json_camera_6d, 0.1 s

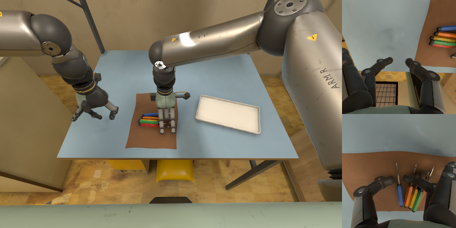R -22 0 695, 0 60 80, 9 80 -60, 14, tips 0 -17 129, 23 100 131, 0 15 131, -23 98 133. L -245 8 573, 1 57 82, 100 2 -3, 28, tips 0 24 145, 23 -103 129, 0 -22 147, -23 -103 129. Base. Camera 576, 0 -57 -82
{"right": {"position": [-0.022, 0.000, 0.695], "rotation": [0.996, -0.073, 0.050, 0.088, 0.796, -0.599], "gripper": 0.014, "thumb": [0.000, -0.017, 0.129], "index": [0.023, 0.100, 0.131], "middle": [0.000, 0.015, 0.131], "ring": [-0.023, 0.098, 0.133]}, "left": {"position": [-0.245, 0.008, 0.573], "rotation": [0.035, -0.819, 0.573, 0.999, 0.022, -0.029], "gripper": 0.028, "thumb": [0.000, 0.024, 0.145], "index": [0.023, -0.103, 0.129], "middle": [0.000, -0.022, 0.147], "ring": [-0.023, -0.103, 0.129]}, "base": [0.000, 0.000, 0.000]}

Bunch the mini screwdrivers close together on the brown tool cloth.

{"right": {"position": [-0.021, 0.000, 0.695], "rotation": [0.996, -0.074, 0.052, 0.090, 0.797, -0.597], "gripper": 0.014, "thumb": [0.000, -0.018, 0.129], "index": [0.023, 0.104, 0.128], "middle": [0.000, 0.015, 0.131], "ring": [-0.023, 0.102, 0.129]}, "left": {"position": [-0.245, 0.008, 0.573], "rotation": [0.035, -0.818, 0.574, 0.999, 0.021, -0.030], "gripper": 0.028, "thumb": [0.000, 0.024, 0.145], "index": [0.023, -0.103, 0.129], "middle": [0.000, -0.022, 0.146], "ring": [-0.023, -0.103, 0.129]}, "base": [0.000, 0.000, 0.000]}
